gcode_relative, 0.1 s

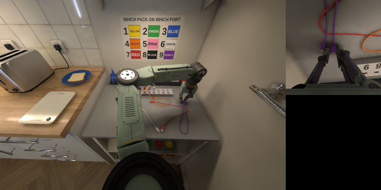R 705 -281 27, 9 -2 -100, 18 98 0, 21. Base. Head 1 45. Camera 238 1 529, 71 1 -70, 1 -100 0

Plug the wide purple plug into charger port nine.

G91 G1 X-0.1 Y0.0 Z-1.8 A0.0 B0.0 C0.0 S21.0
